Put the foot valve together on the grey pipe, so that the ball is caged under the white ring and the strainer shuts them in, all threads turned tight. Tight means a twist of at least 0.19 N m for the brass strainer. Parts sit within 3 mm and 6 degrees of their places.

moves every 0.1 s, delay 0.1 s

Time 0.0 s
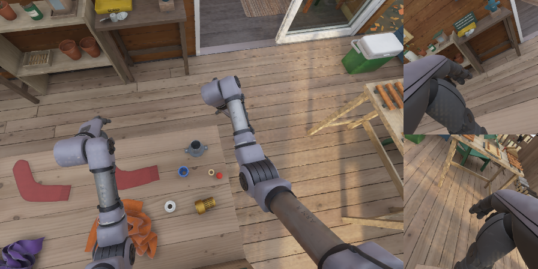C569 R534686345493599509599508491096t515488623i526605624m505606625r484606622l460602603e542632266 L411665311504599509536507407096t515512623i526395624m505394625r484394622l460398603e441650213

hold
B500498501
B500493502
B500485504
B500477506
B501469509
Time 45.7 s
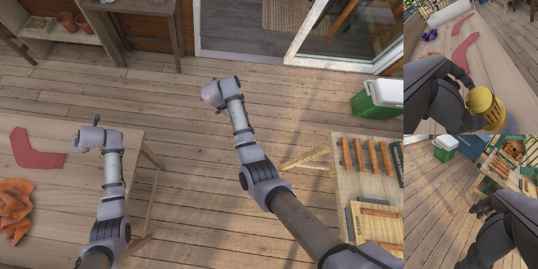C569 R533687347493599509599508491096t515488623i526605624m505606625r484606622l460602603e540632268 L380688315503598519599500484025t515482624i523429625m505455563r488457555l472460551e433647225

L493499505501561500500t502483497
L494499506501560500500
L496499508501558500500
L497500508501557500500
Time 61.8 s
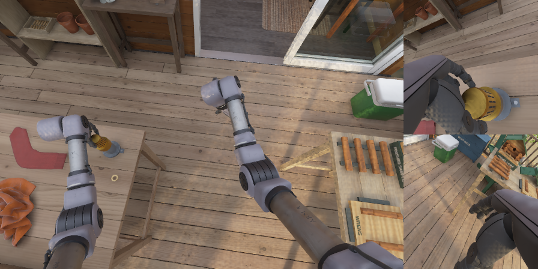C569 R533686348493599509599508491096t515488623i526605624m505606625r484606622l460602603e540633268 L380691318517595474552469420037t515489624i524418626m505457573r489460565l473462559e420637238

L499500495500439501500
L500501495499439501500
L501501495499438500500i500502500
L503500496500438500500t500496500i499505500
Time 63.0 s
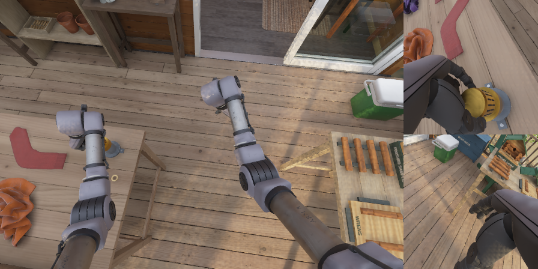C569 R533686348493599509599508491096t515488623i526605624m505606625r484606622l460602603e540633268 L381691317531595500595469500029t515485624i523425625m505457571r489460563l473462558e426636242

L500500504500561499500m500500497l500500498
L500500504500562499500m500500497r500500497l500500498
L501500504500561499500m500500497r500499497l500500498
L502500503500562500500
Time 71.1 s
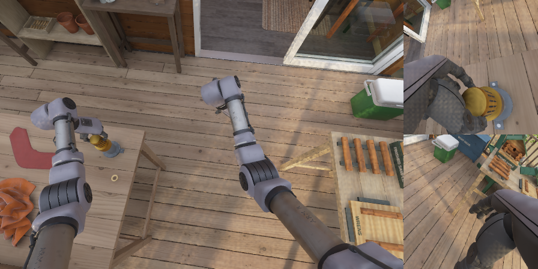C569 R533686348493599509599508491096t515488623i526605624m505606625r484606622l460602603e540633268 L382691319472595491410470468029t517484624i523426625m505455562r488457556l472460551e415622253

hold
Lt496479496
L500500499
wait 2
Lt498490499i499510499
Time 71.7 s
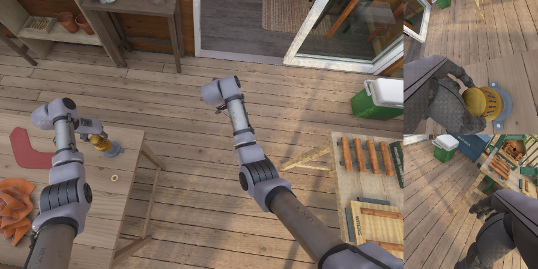C569 R533686348493599509599508491096t515488623i526605624m505606625r484606622l460602603e540633268 L382691319472595491410470468029t516484624i523425625m505455562r488457556l472460551e415623253

Lt501500500i500501500
L500500499500500501500t500501500i500499500
L500497499
L500486499t500501500i500499500
L500474499500501500500
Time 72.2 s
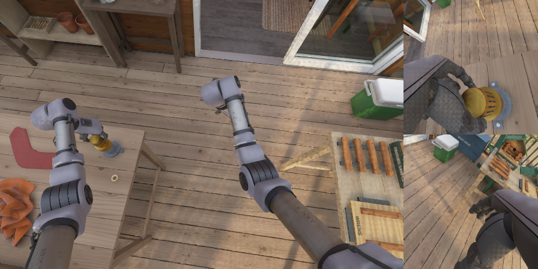C569 R533687348493599509599508491096t515488623i526605624m505606625r484606622l460602603e540633268 L382689319471595491410470468032t516486624i523423626m505455562r488457556l472460551e414624252

L501469496502501501500t500504500i500496500m500500501
L503470489505501502500t500506500i501492500m500501505r500502505l500501504
L507475480510500504500t499505500m500502507r500503506l501502505
L510477473515500505500i500496500m500502508r500502508l501502506
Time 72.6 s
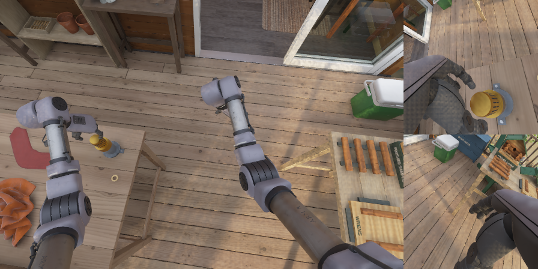C569 R533686348493599509599508491096t515488623i526605624m505606625r484606622l460602603e540633268 L383678316469595497411469467039t516490624i524417626m505456565r488459558l472461553e413628245

L511480471515500505500m500500506l500501504
L510482475513500505500m500499504r500500504l500501503
L507488485509500503500m500499503
L504495494
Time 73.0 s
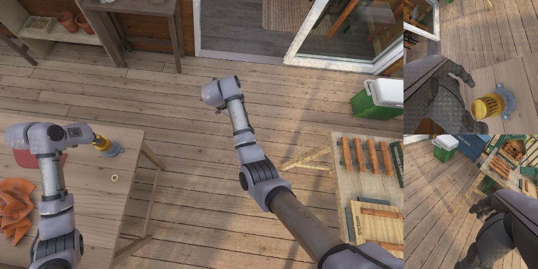C569 R533686348493599509599508491096t515488623i526605624m505606625r484606622l460602603e540632268 L387669306461591516413469461041t515492624i524415626m505456573r489460565l473463559e407639219

hold
hold
hold
hold
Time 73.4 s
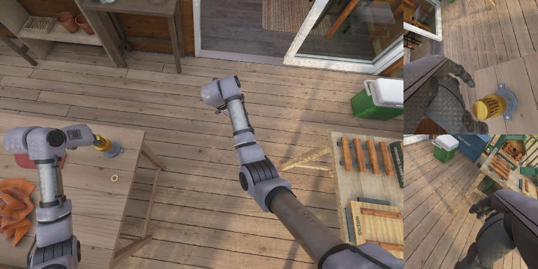C569 R533687348493599509599508491096t515488623i526605624m505606625r484606622l460602603e540633268 L387669306461591517413470461041t515492624i524415626m505456574r489460566l473463559e406639218

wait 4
L500500501
hold
hold
hold
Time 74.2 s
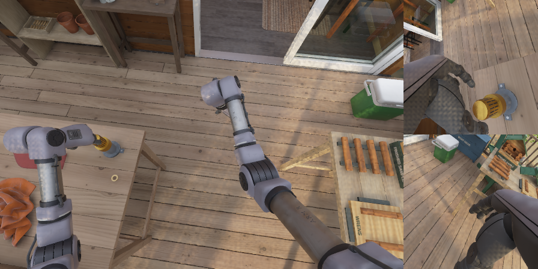C569 R533686348493599509599508491096t515488623i526605624m505606625r484606622l460602603e540633268 L387669306461591517413470461041t515492624i524415626m505456574r489460566l473463559e406639218

hold
hold
hold
hold
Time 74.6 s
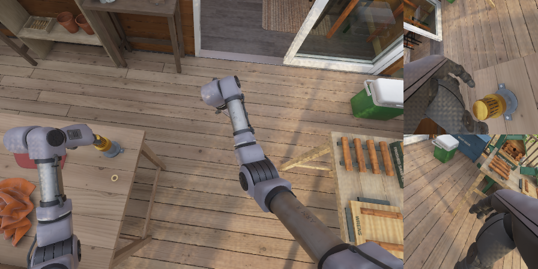C569 R533686348493599509599508491096t515488623i526605624m505606625r484606622l460602603e540633268 L387669306461591517413470461041t515492624i524415626m505456574r489460566l473463559e406639218

hold
hold
hold
hold
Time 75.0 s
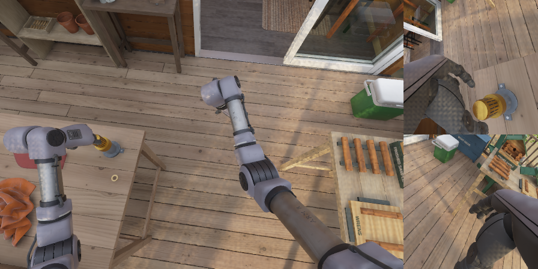C569 R533686348493599509599508491096t515488623i526605624m505606625r484606622l460602603e540633268 L387669306461591517413470461041t515492624i524415626m505456574r489460566l473463559e406639218

done
